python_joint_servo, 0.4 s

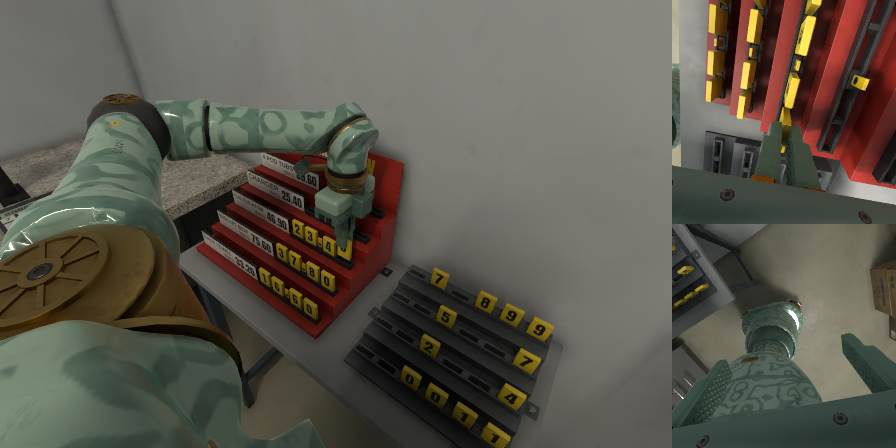R joints 135 41 -80 117 -97 133 -144, 313 -153 427, 0 0 -100, 0 -100 0, 110. L joints 103 85 -101 110 -123 102 -79, 395 453 144, -1 1 -100, 96 29 0, 7. Torso joints 324. Base. Head 56 38. Camera 120 72 552, 44 65 -62, 83 -56 0
right.servo_j([2.352, 0.711, -1.395, 2.046, -1.685, 2.318, -2.511])
right.gripper.move(0.110)
left.servo_j([1.797, 1.476, -1.770, 1.926, -2.155, 1.780, -1.376])
left.gripper.move(0.007)
torso.move(0.324)
base.move(0.000, 0.000, 0.000)
head.move(0.979, 0.669)

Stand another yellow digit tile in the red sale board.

left.servo_j([1.787, 1.480, -1.771, 1.928, -2.147, 1.755, -1.366])
left.gripper.move(0.000)
head.move(0.977, 0.669)
